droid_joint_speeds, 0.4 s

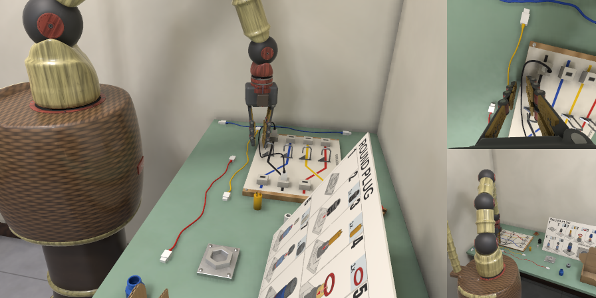R joints -19 35 21 103 4 20 101, 533 175 35, 1 2 -100, 100 7 1, 24. Torso joints 257. Camera 468 -887 531, -4 89 -45, 100 4 0

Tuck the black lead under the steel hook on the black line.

[-0.01, -0.02, -0.01, 0.00, -0.04, 0.04, 0.05, 1.00, 0.000]
